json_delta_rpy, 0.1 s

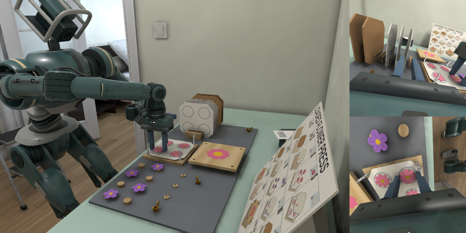R 517 -47 802, 0 0 -100, -100 0 0, 43. L 478 158 844, 100 -1 1, -1 -100 1, 19. Base. Camera 959 -818 1232, -41 85 -33, 91 42 -4

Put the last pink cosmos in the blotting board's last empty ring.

{"right": {"position": {"x": -0.1, "y": 0.2, "z": -0.4}, "grip": 0.38}, "left": {"position": {"x": 2.5, "y": 0.4, "z": 0.0}}}
